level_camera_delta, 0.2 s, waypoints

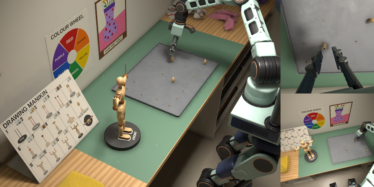R 187 1241 1810, -14 99 3, -26 -1 -97, 33. Base. Camera 1339, 0 65 76, 100 0 0

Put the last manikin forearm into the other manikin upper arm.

R502503509501500500500
